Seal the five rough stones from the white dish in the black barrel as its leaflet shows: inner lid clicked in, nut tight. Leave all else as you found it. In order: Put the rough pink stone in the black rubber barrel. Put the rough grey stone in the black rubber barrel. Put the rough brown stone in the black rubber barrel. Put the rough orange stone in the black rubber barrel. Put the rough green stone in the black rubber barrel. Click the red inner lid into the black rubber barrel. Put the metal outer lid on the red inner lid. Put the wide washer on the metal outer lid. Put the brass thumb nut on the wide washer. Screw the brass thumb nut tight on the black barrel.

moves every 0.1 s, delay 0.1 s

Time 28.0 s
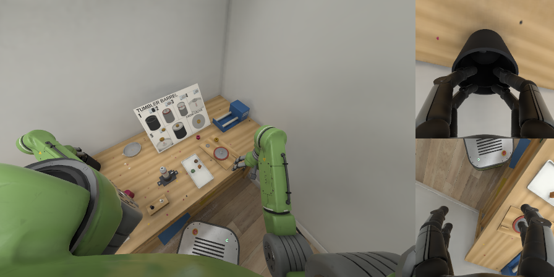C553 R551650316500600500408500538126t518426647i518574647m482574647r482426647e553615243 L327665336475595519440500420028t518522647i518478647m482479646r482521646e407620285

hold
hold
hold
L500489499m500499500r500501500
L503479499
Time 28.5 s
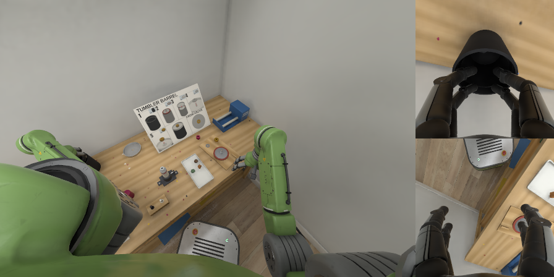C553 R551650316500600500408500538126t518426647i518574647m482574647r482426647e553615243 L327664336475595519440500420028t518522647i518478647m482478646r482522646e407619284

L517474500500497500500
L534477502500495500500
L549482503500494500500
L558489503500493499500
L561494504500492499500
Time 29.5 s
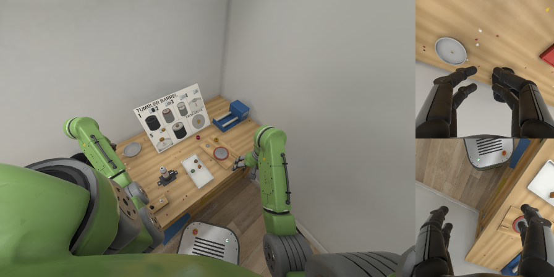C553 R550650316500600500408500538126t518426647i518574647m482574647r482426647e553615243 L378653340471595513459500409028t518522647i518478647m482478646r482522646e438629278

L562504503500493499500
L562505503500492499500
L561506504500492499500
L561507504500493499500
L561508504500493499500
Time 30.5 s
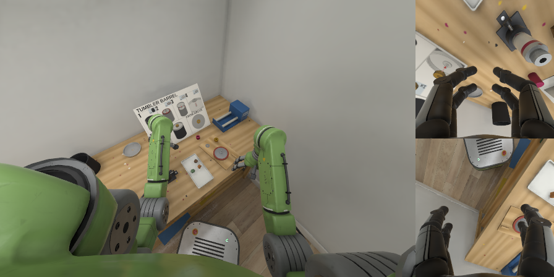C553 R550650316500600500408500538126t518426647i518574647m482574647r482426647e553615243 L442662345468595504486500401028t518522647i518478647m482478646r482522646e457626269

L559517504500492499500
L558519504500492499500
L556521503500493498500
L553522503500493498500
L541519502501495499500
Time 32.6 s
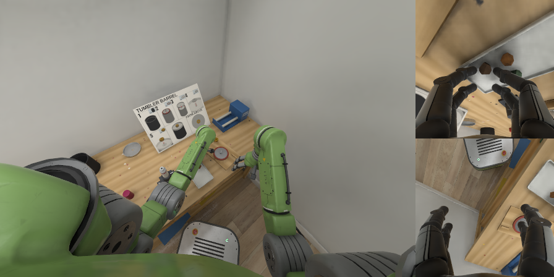C553 R550650316500600500408500538126t518426647i518574647m482574647r482426647e553615243 L479685348469595499503500400028t518522647i518478647m482478646r482522646e467626279

L500500499m500511500r500490500
Lt500494500i500506500m500510500
L500500499t500499500i500501500m500505500r500495500
Lt500497499i500504498m500501499r500499499
Lt500495498i500508497m500503498r500496498
hold
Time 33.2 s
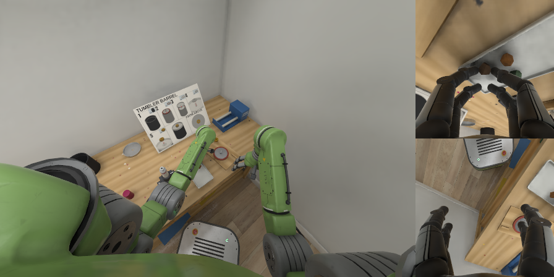C553 R550650316500600500408500538126t518426647i518574647m482574647r482426647e552615243 L479685348469595499503500400019t518517647i518482647m482487646r482513646e467626278

Lt500494498i500508498m500504499
hold
Lm500501500
hold
hold
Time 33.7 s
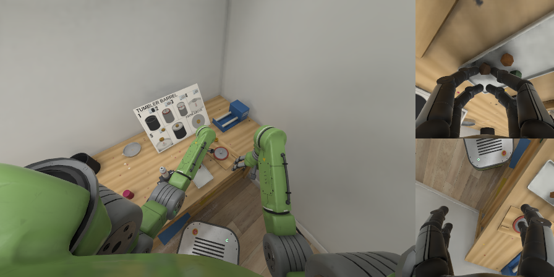C553 R550650316500600500408500538126t518426647i518574647m482574647r482426647e552615243 L479685348469595499503500400018t518517647i518482647m482491645r482510645e467626278

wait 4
L499501499
hold
hold
L498492499500501500500
L494482499500503500500
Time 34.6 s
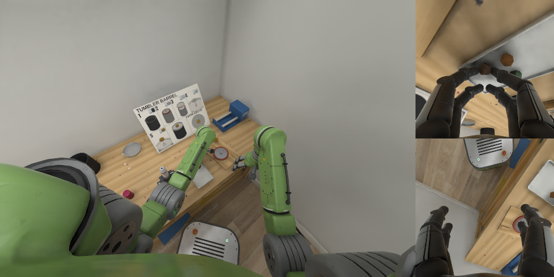C553 R550650316500600500408500538126t518426647i518574647m482574647r482426647e552615243 L479684348469595499503500400018t518516647i518482647m482491645r482510645e467625278

L481473498500509500500
L467469496500514500500
L455470495500517500500
L448474495499519501500
L445478495499519501500
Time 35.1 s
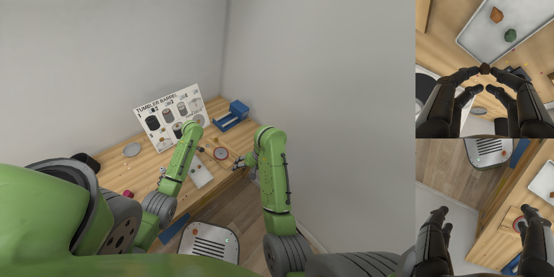C553 R550650316500600500408500538126t518426647i518574647m482574647r482426647e553615243 L461669347471595507477500403018t518516647i518482647m482491645r482510645e460625269

L443480495500519501500
L443483495500519501500
L442484495500520501500
L442485494500519502500
L441486494500519502500
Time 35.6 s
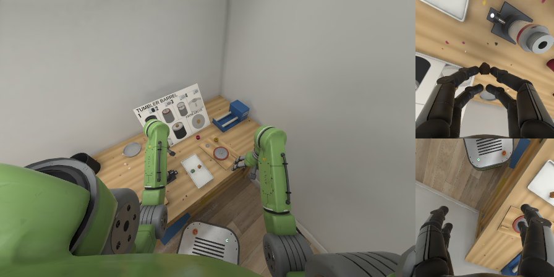C553 R550650316500600500408500538126t518426647i518574647m482574647r482426647e553615243 L430660345475595517444500417018t518516647i518482647m482491645r482510645e455628262

L441488495500519501500
L441489495500519501500
L441489495500519501500
L441491495500519501500
L440492495500519501500
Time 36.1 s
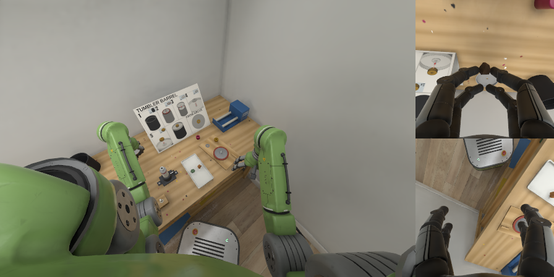C553 R550650316500600500408500538126t518426647i518574647m482574647r482426647e553615243 L399655342483595525418500442018t518516647i518482647m482491645r482510645e447628268

L440492494501519501500
L439494494501519501500
L440495494500519501500
L440497495500519501500
L440498495500519501500
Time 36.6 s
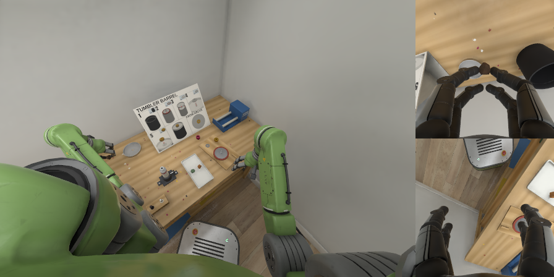C553 R550650316500600500408500538126t518426647i518574647m482574647r482426647e553615243 L367652340493595529403501475018t518516647i518482647m482491645r482510645e427622277

L440500495501519501500
L441502494501519501500
L442505494500518502500
L446506495500517502500
L459506496501514501500
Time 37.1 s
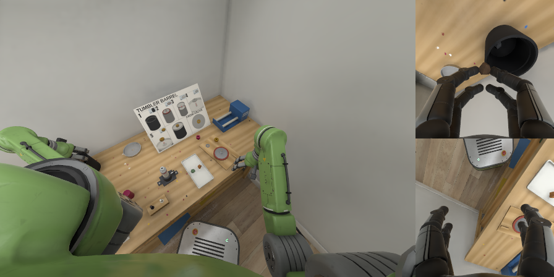C553 R551650316500600500408500538126t518426647i518574647m482574647r482426647e553615243 L337655337504595530401501510018t518516647i518482647m482491645r482510645e401609283

L473504498501509501500
L487502498500504502500
hold
hold
hold
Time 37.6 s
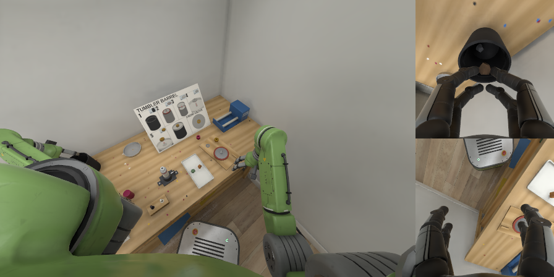C553 R551650316500600500408500538126t518426647i518574647m482574647r482426647e553615243 L329657337506595530402500519018t518516647i518482647m482491645r482510645e395604284

hold
hold
hold
L501498500
Le500506500
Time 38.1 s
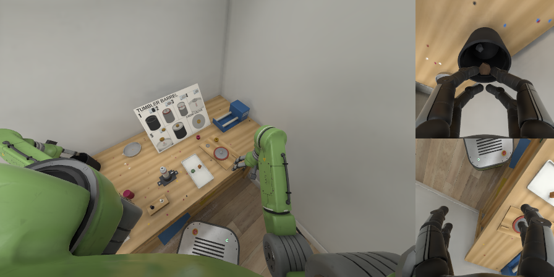C553 R551650316500600500408500538126t518426647i518574647m482574647r482426647e553615243 L329657337506595530402500519018t518516647i518482647m482491645r482510645e395604284

hold
hold
hold
L501506498
L501514498
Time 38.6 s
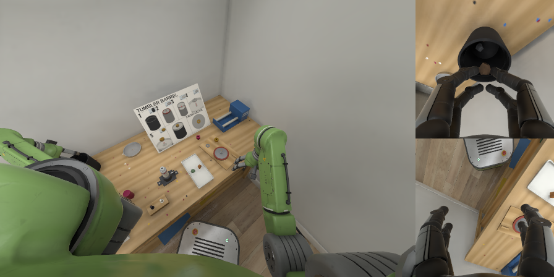C553 R551650316500600500408500538126t518426647i518574647m482574647r482426647e553615243 L329658337506595530402500519018t518516647i518482647m482491645r482510645e395605284

L501517498
L501516499t500497499i500507498
L501511499t500499500i500502500
L501505499t500501500i500499500r500501500
L501501499t500501500i500499500m500498500r500502500
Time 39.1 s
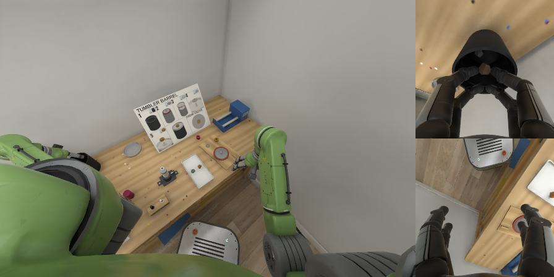C553 R551650316500600500408500538126t518426647i518574647m482574647r482426647e553615243 L329665337506595530402500519020t518517647i518482648m482491645r482510645e395607284

Lt500502499i500498499m500497500r500503500
Lt500502499i500497499m500496500r500503500
Lt500505500i500496500m500491501r500508501
Lt500503500i500497500m500491501r500508501
Li500499500m500493501r500507501
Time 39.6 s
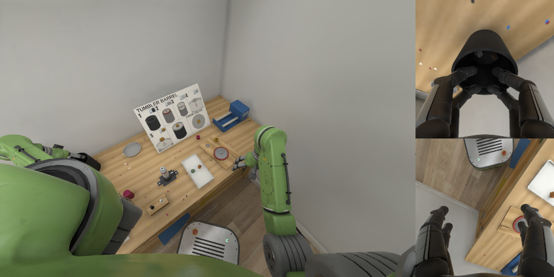C553 R551650316500600500408500538126t518426647i518574647m482574647r482426647e553615243 L329665337506595530402500519028t518522646i518478647m482483645r482517645e395608284

Lm500496501r500504501
Lr500503501
L501498498m500498501
L502498498
hold
hold
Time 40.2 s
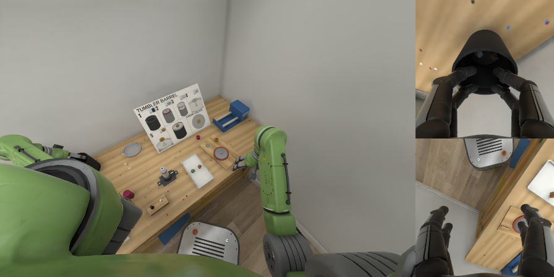C553 R551650316500600500408500538126t518426647i518574647m482574647r482426647e553615243 L329665337506595530402500519028t518522646i518478647m482478647r482522647e395608284

hold
L501488499t500499500i500501500m500501500r500499500
L504478499
L520476502501502500500e511509500
L539481505500504500500e523521499
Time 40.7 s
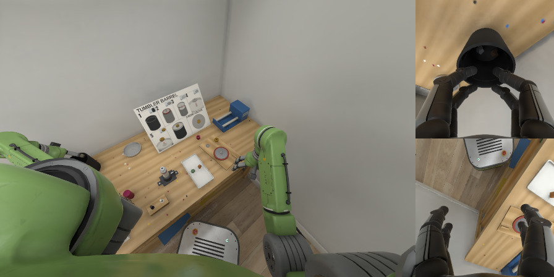C553 R551650316500600500408500538126t518426647i518574647m482574647r482426647e554615243 L333658337506595530402499519026t518521646i518478647m482479647r482521646e398609284

L554488508500506500500
L561495509500507499500
L564500508500507498500
L564502508500507498500
L564503507500507499500
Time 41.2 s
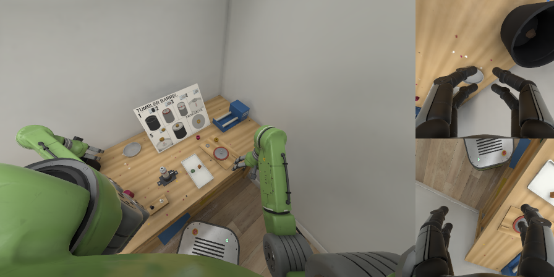C553 R551650316500600500408500538126t518426647i518574647m482574647r482426647e553615243 L364656342508595530405499530026t518521646i518479647m482479647r482521646e418622281

L563504507500507499500
L564505506499507498500
L565506506499506498500
L564507505500506499500
L564507505500507499500
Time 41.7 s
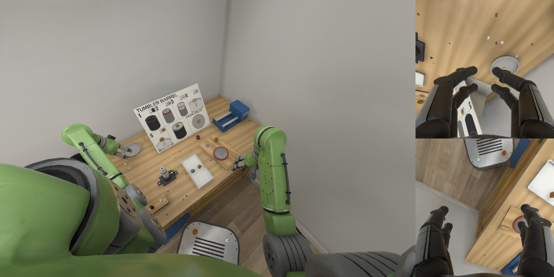C553 R550650316500600500408500538126t518426647i518574647m482574647r482426647e553615243 L397659346511595528409498540026t518521646i518479647m482479647r482521646e438629275

L564508504500507498500
L564508503500507498500
L564509502500507499500
L564509501500507499500
L564510500500507499500
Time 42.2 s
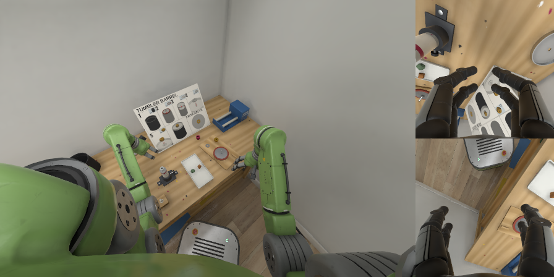C553 R550650316500600500408500538126t518426647i518574647m482574647r482426647e553615243 L431663348515595526414499551026t518521646i518479647m482479647r482521646e451633266

L563511499500506499500
L563511498500506498500e510508487
L563511497500507498500
L563512495500507499500
L563513493500507499500
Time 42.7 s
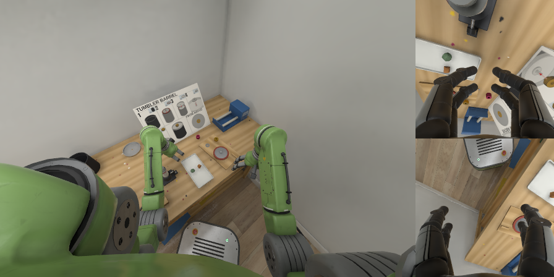C553 R550649316500600500408500538126t518426647i518574647m482574647r482426647e553614244 L464668347518595524421499561026t518521646i518479647m482479647r482521646e456635260

L562514491500506499500
L557514489500506499500
L545512489501505499500
L530508491500504498500
L516504495
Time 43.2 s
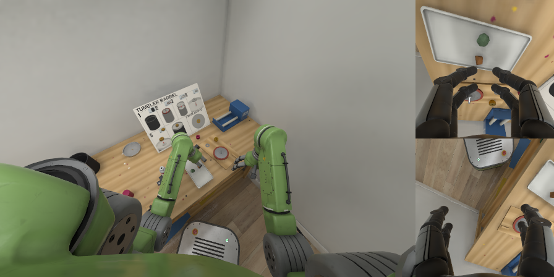C553 R550649316500600500408500538126t518426647i518574647m482574647r482426647e552614244 L490675343520595523427499568026t518521646i518479647m482479647r482521646e457636257

hold
hold
hold
hold
hold
L499501499
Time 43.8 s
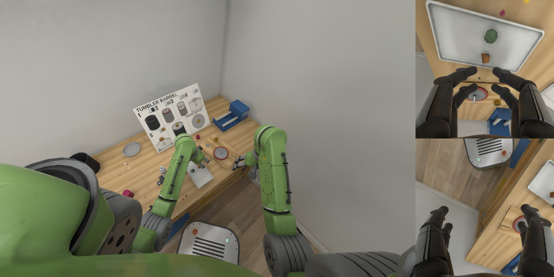C553 R550649316500600500408500538126t518426647i518574647m482574647r482426647e553614244 L492675343521595522427500568026t518521646i518479647m482479647r482521646e457636258

hold
hold
hold
L498508500497500497500
L497518501494500493500
L497520501493500492500
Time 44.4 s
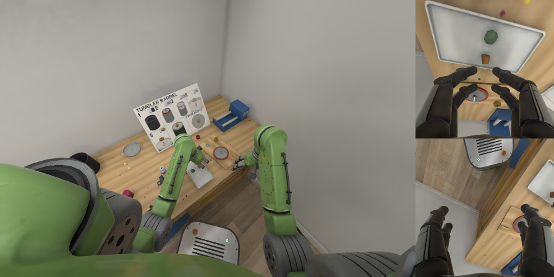C553 R550649316500600500408500538126t518426647i518574647m482574647r482426647e553614244 L491678343524595519427505568026t518521646i518479647m482479647r482521646e457637259

L497517501493500492500
L498510500495500495500
hold
hold
Lt500498500i500503500m500503500r500498500
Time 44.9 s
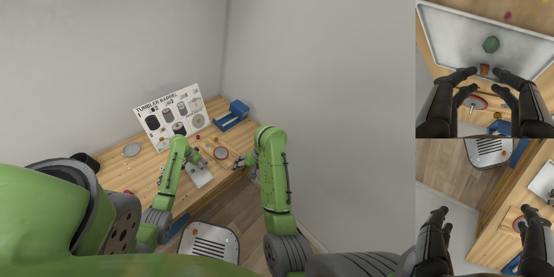C553 R550649316500600500408500538126t518426647i518574647m482574647r482426647e553614243 L491684343533594511428518567026t518521646i518479647m482479647r482521646e458637261

L500500499t500496500i500506500m500505500r500495500
L500501499t500496500m500505500
Lt500496500i500506500m500505500r500495500
Lt500496500i500506500m500505500r500495500
Lt500496500i500506500m500505500r500495500
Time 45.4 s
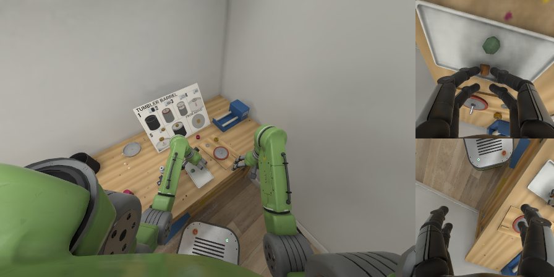C553 R550649316500600500408500538126t518426647i518574647m482574647r482426647e553614243 L491684343533594511428517567015t518516646i518485647m482485647r482516647e458637261

Lt500501500i500501499m500505500r500495500
Lt500498499i500505498m500503499r500497499
Lt500496498i500508497m500505498r500496498
Li500507498
Lt500494499
